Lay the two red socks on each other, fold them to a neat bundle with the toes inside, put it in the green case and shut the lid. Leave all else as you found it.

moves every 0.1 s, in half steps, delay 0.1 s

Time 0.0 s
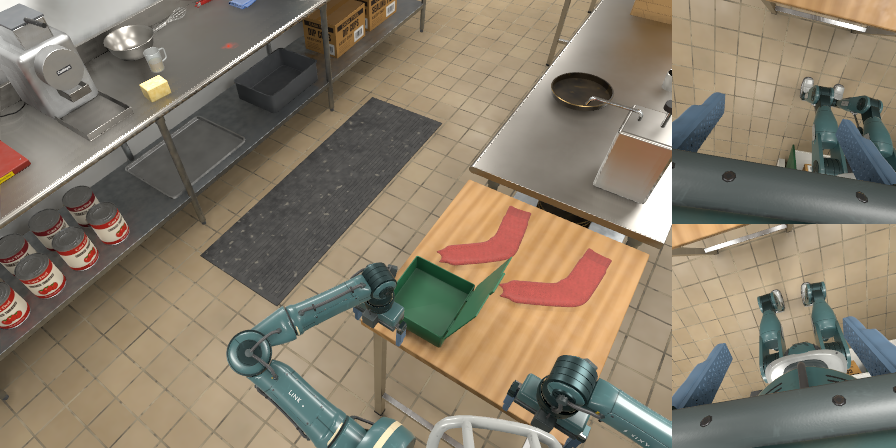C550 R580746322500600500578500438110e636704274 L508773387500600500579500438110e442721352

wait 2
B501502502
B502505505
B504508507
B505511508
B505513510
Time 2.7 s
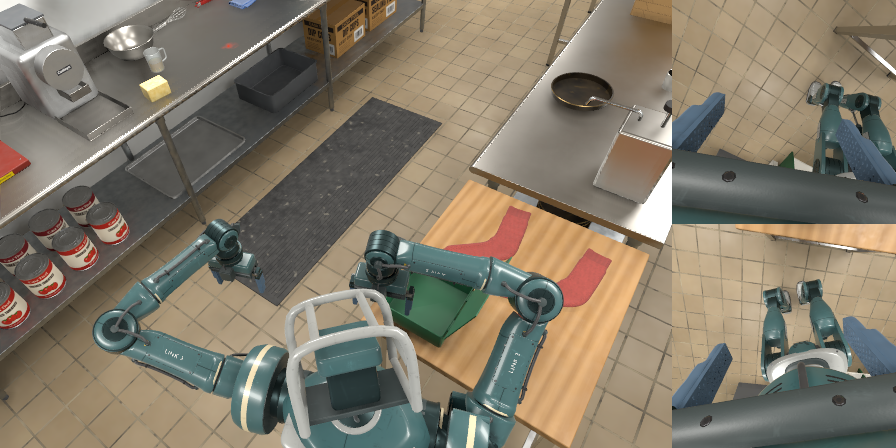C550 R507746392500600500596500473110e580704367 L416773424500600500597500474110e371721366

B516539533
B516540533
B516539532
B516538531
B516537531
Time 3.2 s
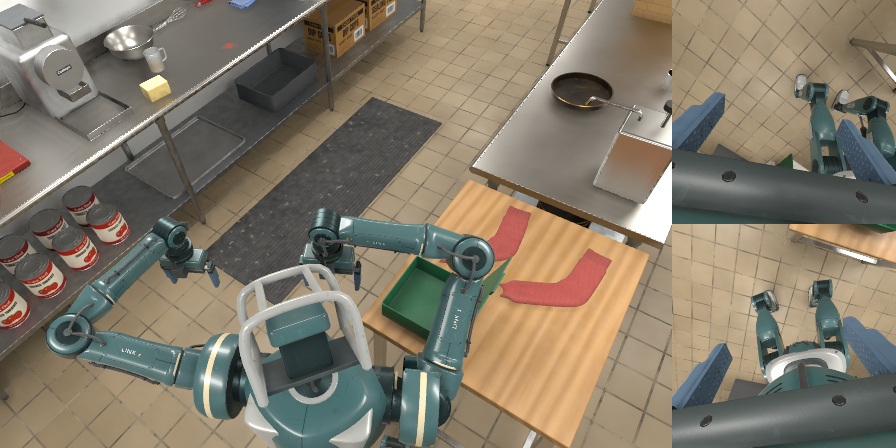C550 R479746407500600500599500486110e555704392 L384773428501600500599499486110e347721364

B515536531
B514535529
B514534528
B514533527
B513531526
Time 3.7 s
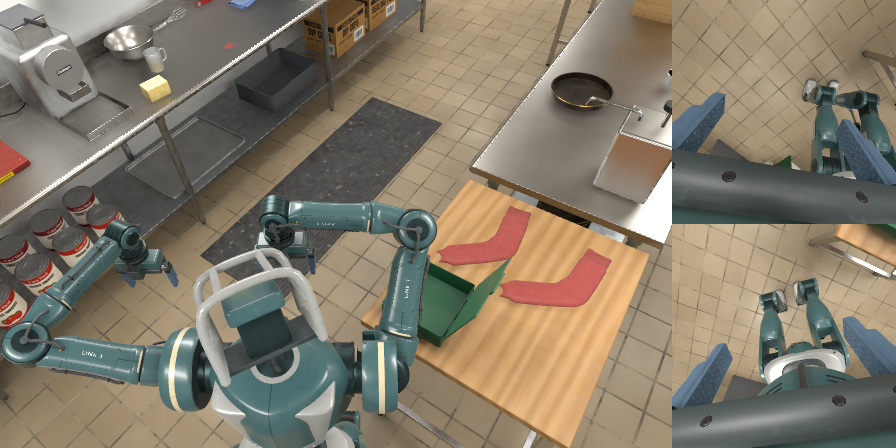C550 R452746418500600500600500497110e529704412 L356773428501600500600499498110e326721360

B512529525
B511527523
B511525521
B510523519
B509521517
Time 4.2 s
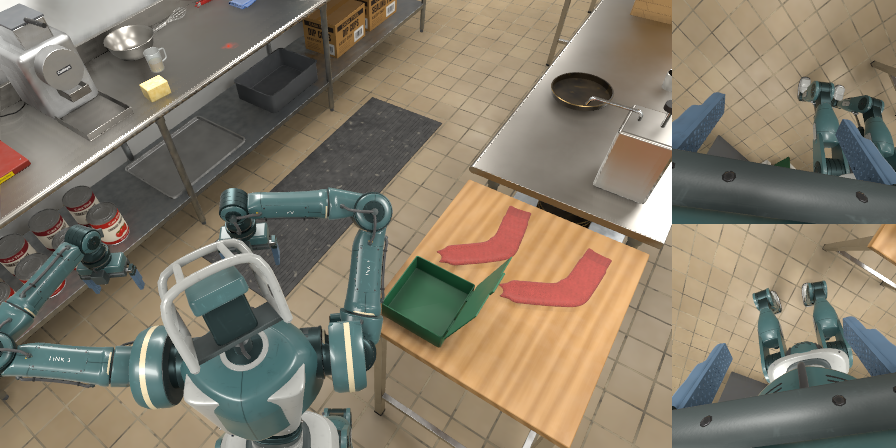C550 R430746424500600500600500506110e506704426 L333773425501600500600499507110e309721355

B508519516
B507517515
B506514512
B506512510
B505510508
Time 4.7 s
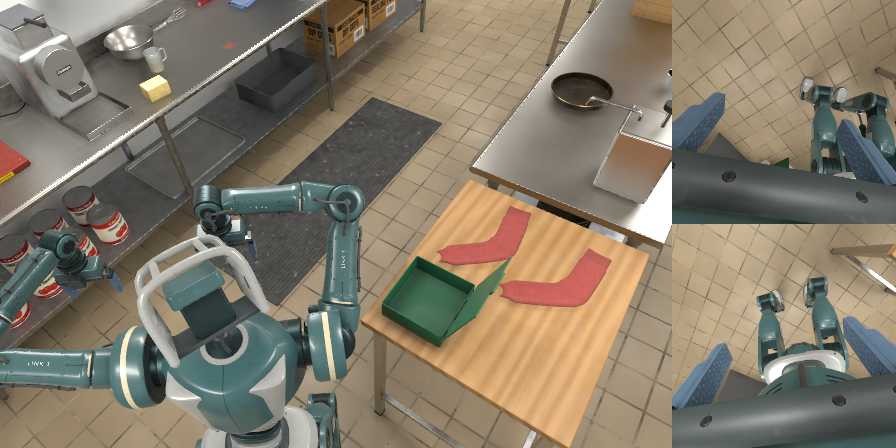C550 R416746427500600500599500512110e491704433 L319773423500600500599500512110e299721351

B503507506
B502505504
hold
B502501499
B506502493
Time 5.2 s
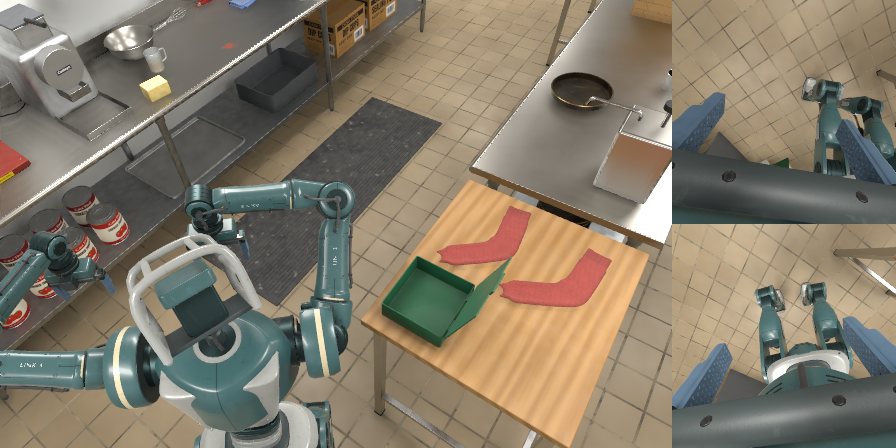C550 R412746428500600500599500513110e486704436 L315773422500600500599500514110e295721350

B512505486
B518507479
B524509472
B530510466
B534512461
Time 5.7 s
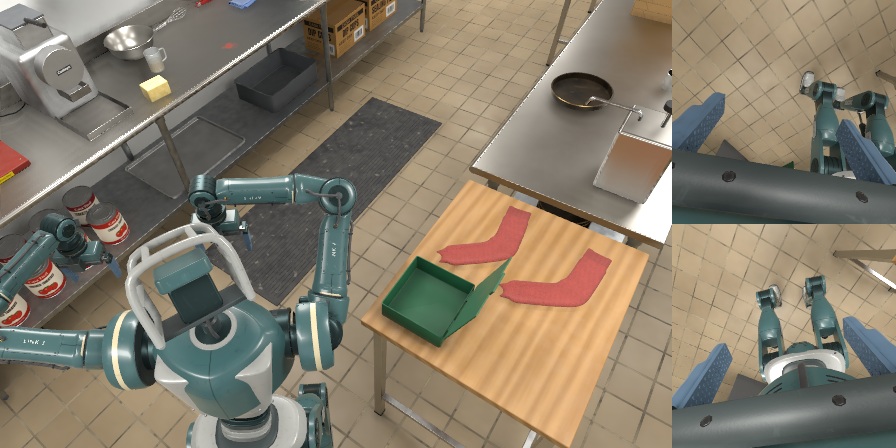C550 R413746437500600501600500506110e487704439 L316773439500600500600500506110e291721365

B539513455
B544515449
B548516445
B552517440
B557517435
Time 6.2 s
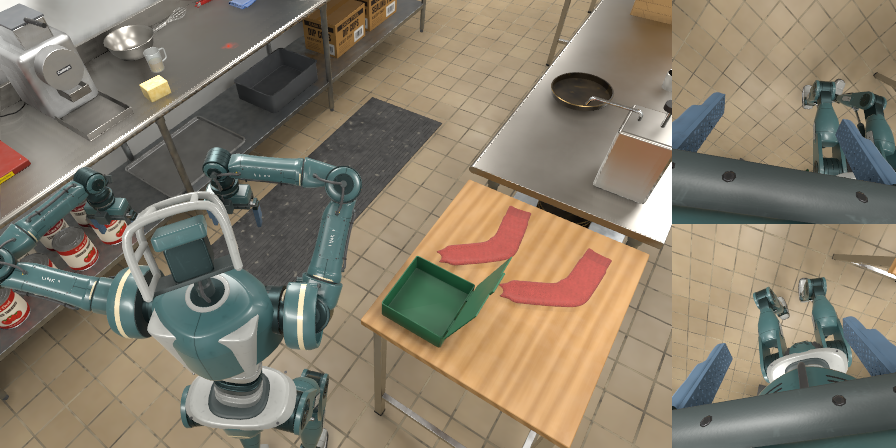C550 R418746461500600501599500487110e491704448 L324773481500600500599500487110e285721410

B560518432
B563519428
B564520426
B566520424
B568521422
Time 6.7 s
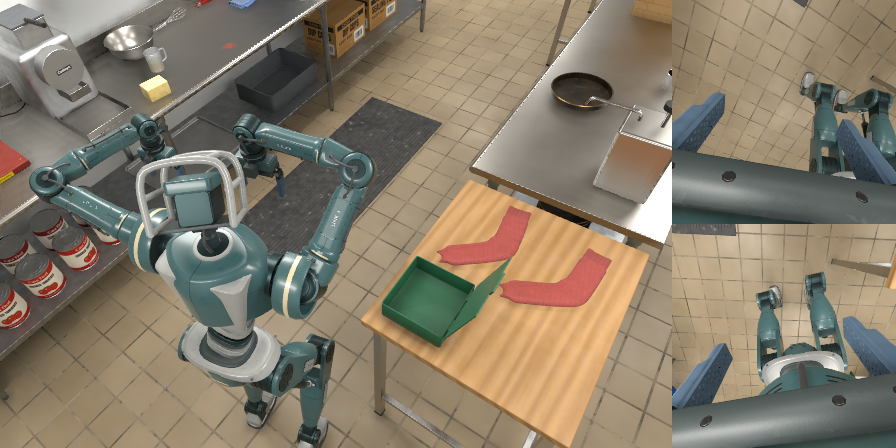C550 R434746492500600501592500460110e500704459 L348773537500600500592500461110e292721478

B568521422
B567520423
B569520421
B568521422
B566520425
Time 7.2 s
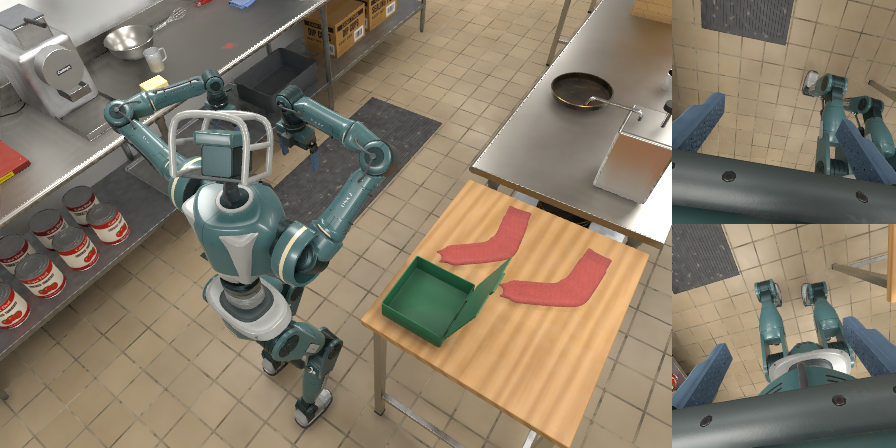C550 R461746519500600500576500434110e514704468 L392773588500600500576500435110e321721549

B564520426
B563519428
B560519431
B556518435
B553517439
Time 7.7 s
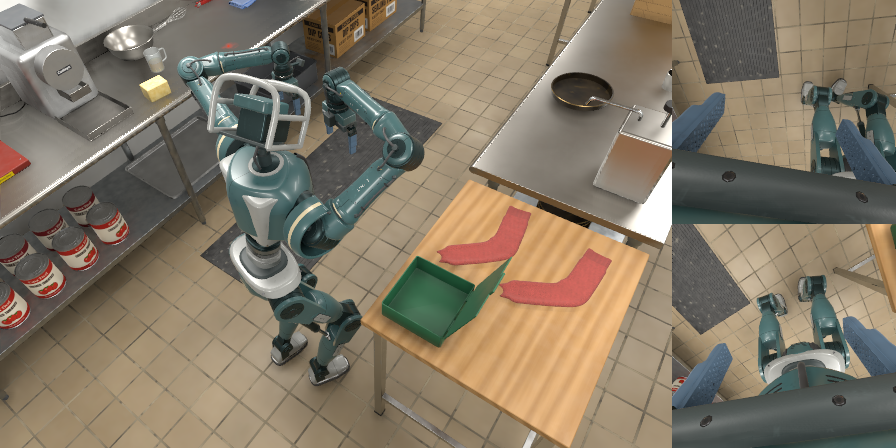C550 R491746537500600500555500416110e528704473 L444773622500600499555500417110e366721604

B549515444
B544514449
B539513454
B535512460
B530511465
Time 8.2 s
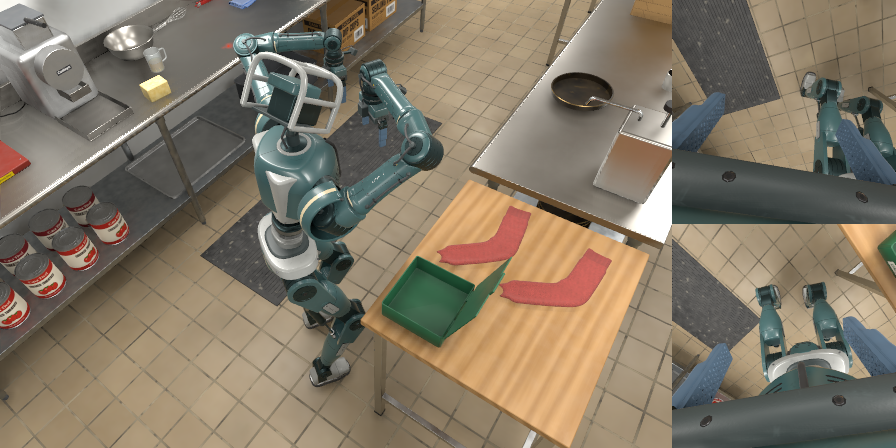C550 R516746544500600500537500407110e540704474 L487773636500600500537500407110e409721636

B524509472
B518507478
B513505485
B507503492
B503501496
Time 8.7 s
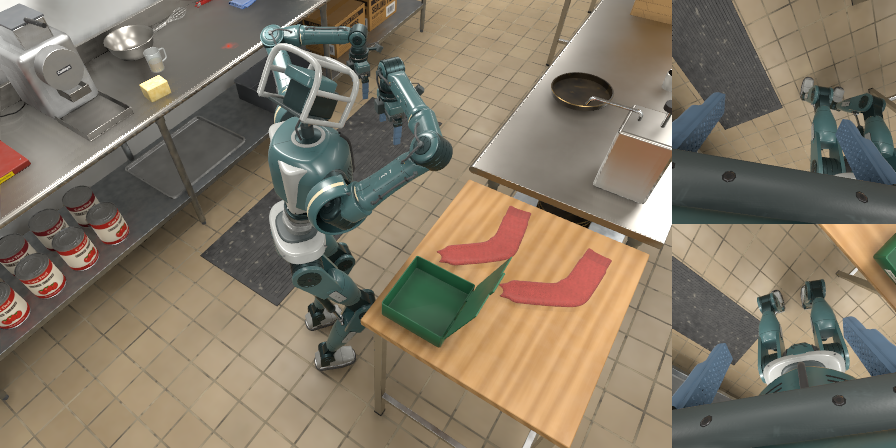C550 R527746545500600500528500404110e545704473 L506773640500600500529500404110e431721648

B500503492
B500508483
B500513473
B501518464
B501522455
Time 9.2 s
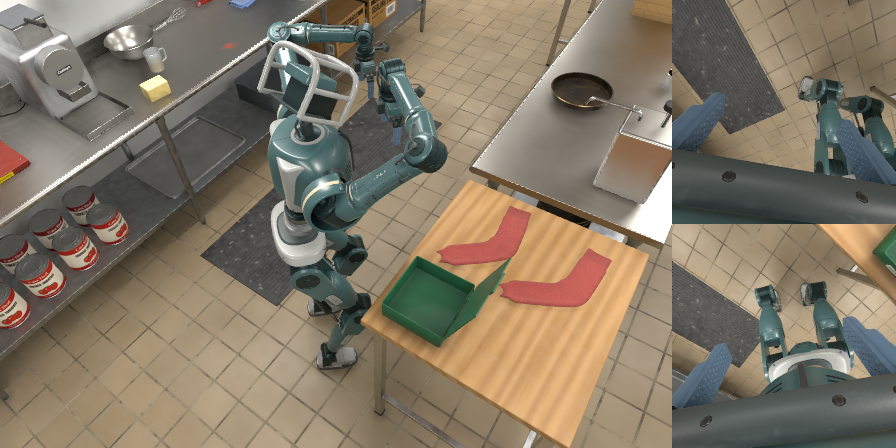C550 R527746545500600500522500402110e542704472 L513773640500600500522500403110e438721653

B502525447
B502528440
B502531435
B503534429
B503535427
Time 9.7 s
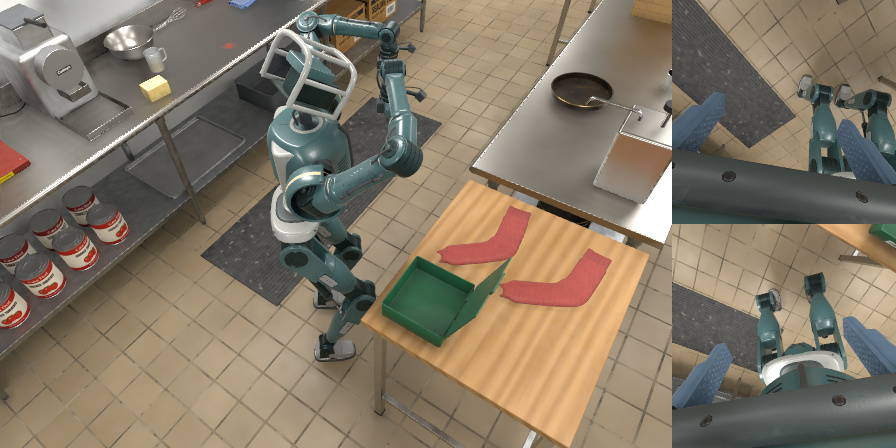C550 R527746544501600500500500400110e527704470 L535773640500600500500500400110e463721669

B503536424
B503536423
B503536423
B503535425
B503534428
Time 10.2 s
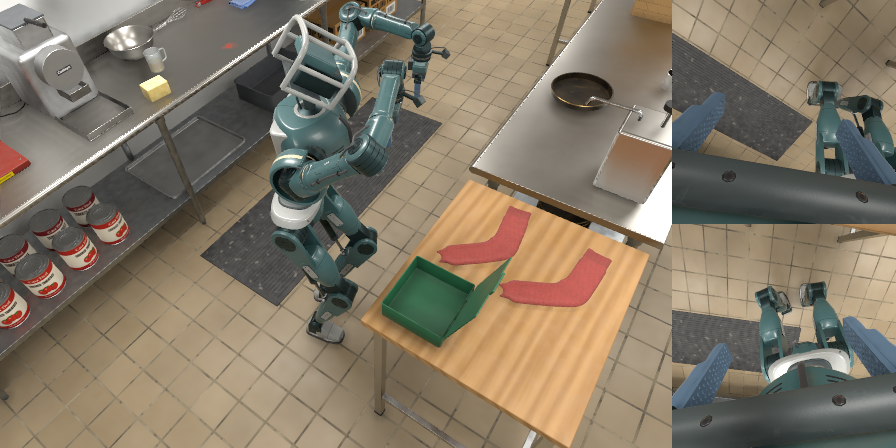C550 R528746543501600500470500404110e506704472 L563773633500600500471500404110e502721681

B502532433
B502529439
B502526444
B501522453
B501518461
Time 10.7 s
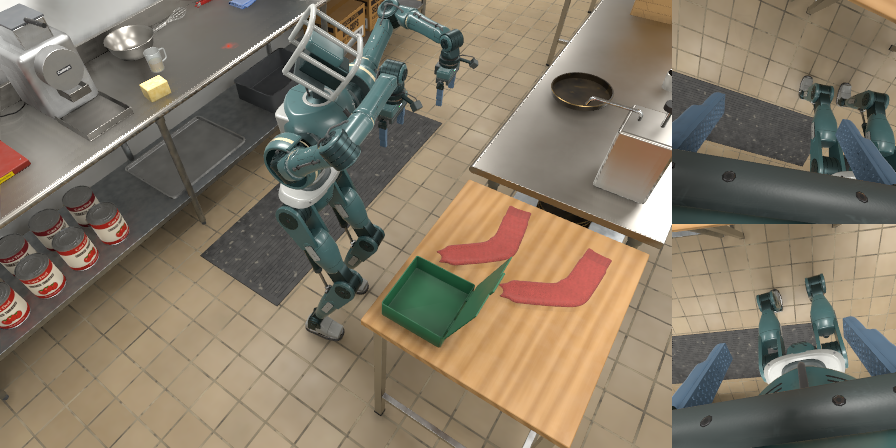C550 R528746542500600500448500414110e489704478 L584773621500600500449500414110e537721682

B500514470
B500510479
B500505489
hold
hold
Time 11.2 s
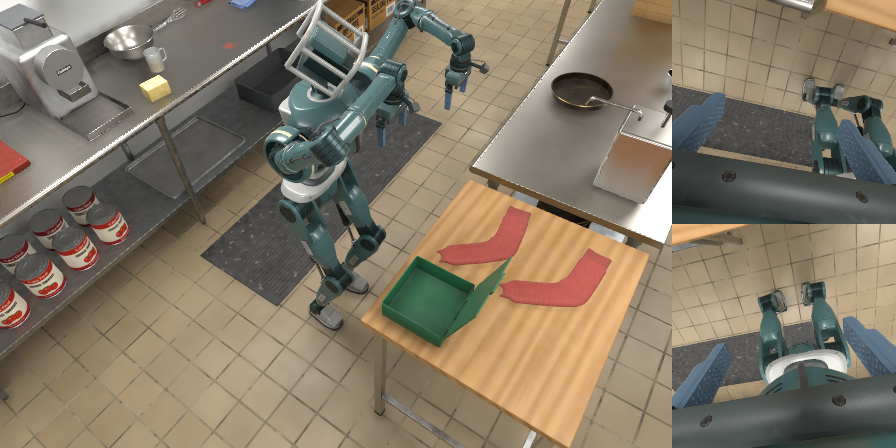C550 R528746541500600500441500419110e483704482 L591773615500600500442500419110e552721679

hold
hold
hold
R500502500 L500502500
R500512500e500512500 L500512500e500512500
R500524500e500526500 L500524500e500526500
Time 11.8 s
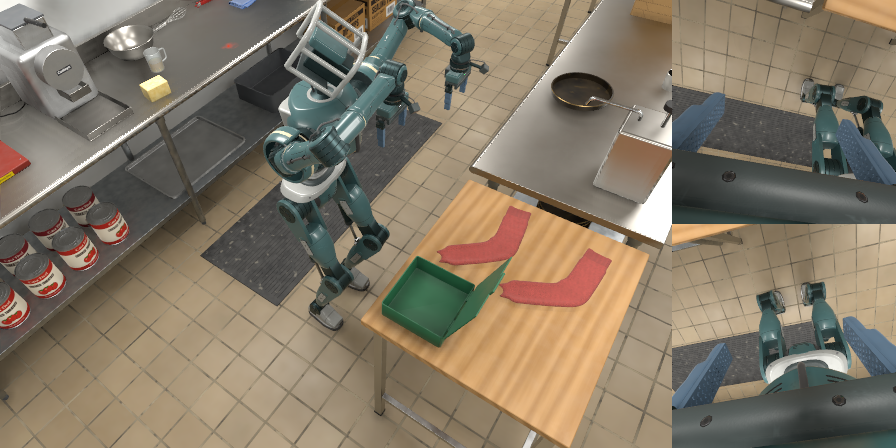C550 R528746541500600500441500419110e483704482 L590773615500600500442500419110e552721679

R500536500e500536500 L500536500e500536500
R500546500e500542498 L500546500e500542500
R500552500e502546498 L500550500e502546502
R500548500e502544498 L500548500e502544502
R500538500e500540500 L500540500e500538500
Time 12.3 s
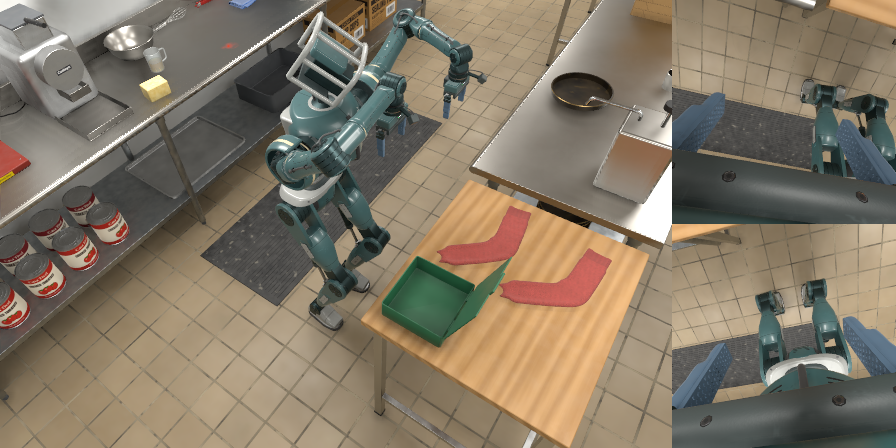C550 R528757541500600500441500419110e483714482 L590784615500600500442500419110e552731680

R500536500e500538500 L500536500e500538500
R500538500e500538500 L500538500e500538500
R500538500e500538500 L500538500e500538500
R500538500e500538500 L500538500e500538500
R500536500e500536500 L500536500e500536500
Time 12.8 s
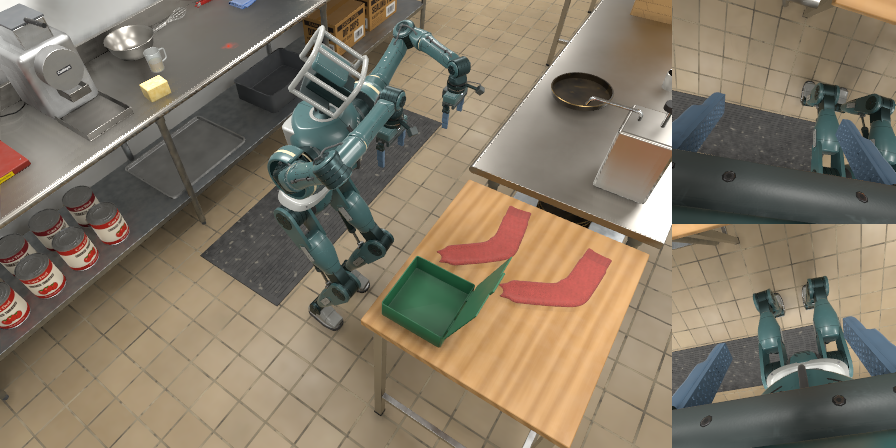C550 R528768541500600500441500419110e483725482 L590795615500600500442500419110e552742680

R500536500e500536500 L500536500e500536500
R500536500e500538500 L500536500e500536500
R500538500e500538500 L500536500e500538500
R500536500e498536502 L500536500e500538500
R500536500e498538502 L500538500e500538500
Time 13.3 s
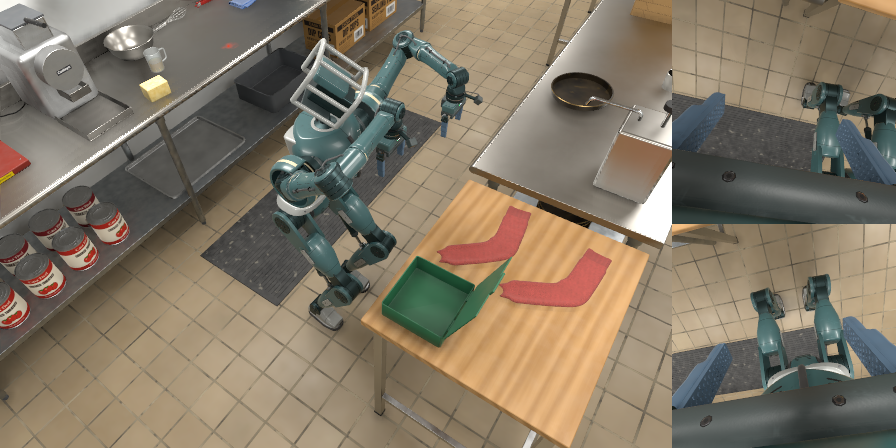C550 R528779541500600500441500419110e483736482 L590806615500600500442500419110e552753680

R500534500e500538502 L500534500e498536498
R500526500e498534504 L500524500e498532498
R500510500e498518502 L500510500
hold
L500502500
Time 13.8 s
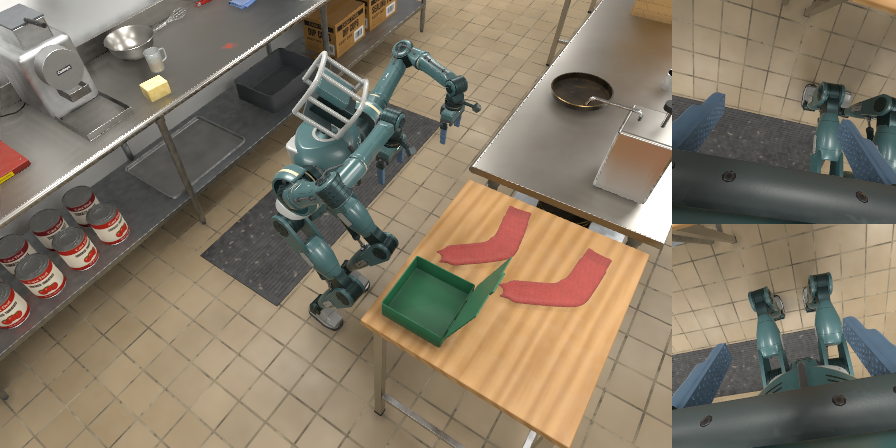C550 R528786541500600500441500419110e483744482 L590813615500600500442500419110e552761679

hold
hold
R500502500
hold
L504500500498500500500
L510502502494498500500
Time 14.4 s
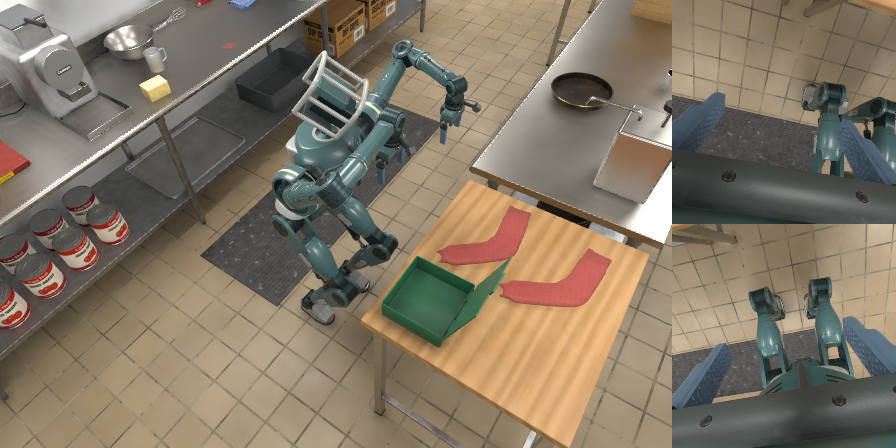C550 R528786541500600500441500419110e483744482 L590813615500600500442500419110e552761679

L516502501490498498500
L522502501486498499500
L528504501484496499500
L534508501482496499500
L538510496478498499500e511554514
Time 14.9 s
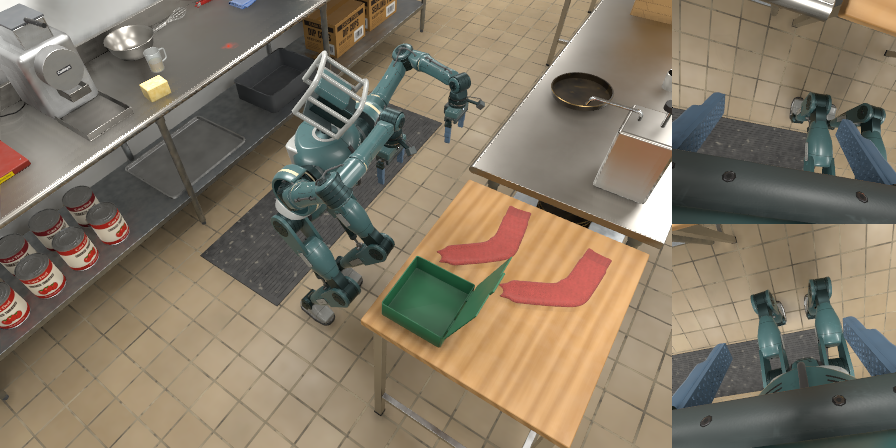C550 R528786541500600500441500419110e483744482 L595814615500599489444491418110e552767682

L542514492476498497500e515564511
L546516488474500497500e518564505
L549518482474502497500e522564499
L551522472474502497500e534570489
L552526460476504497500
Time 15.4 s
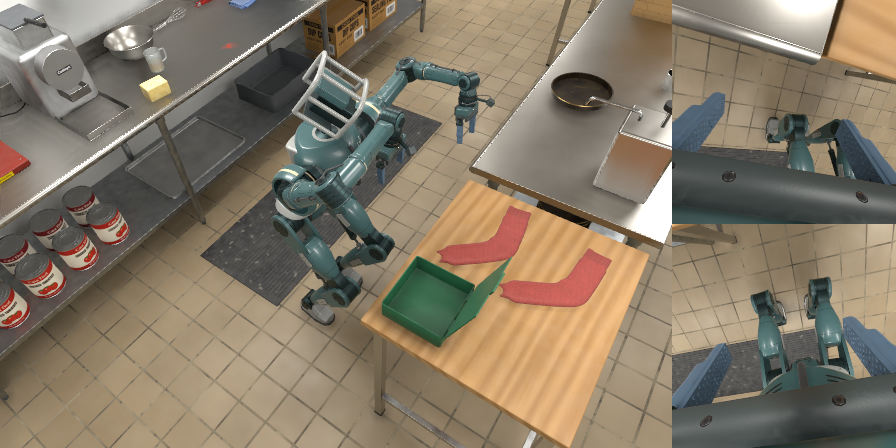C550 R528786541501600500441500419110e483744482 L607817612502594466444473422110e557784684

L554524446476508497500e545568468
L553522432476512495500e548560456
L550520416478514493500e552552444
L546514402482518491500e555544432
L539508386486520491500e557530419
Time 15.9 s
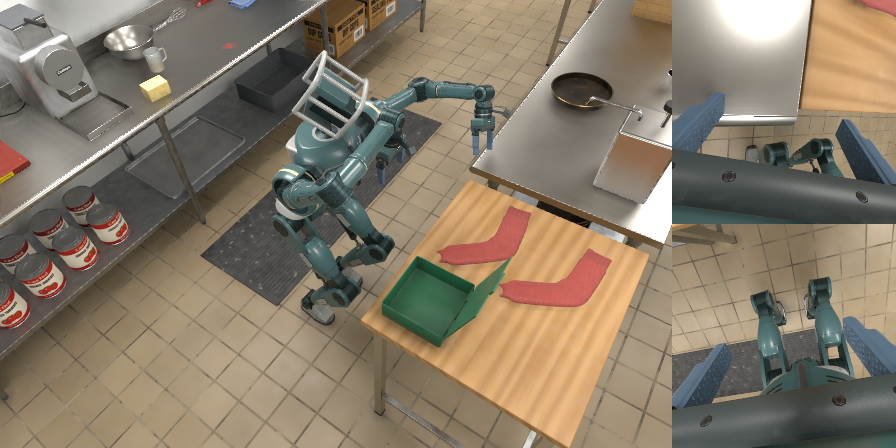C550 R528786541500600500441500419110e483744482 L622823595501584445436459436110e569802673

L529504373490524490500e556516409
L516502365494528490500e554502400
L504498360498530490500e549488392
L492494362503530488500e543468388
L482494373509530488500e531456393
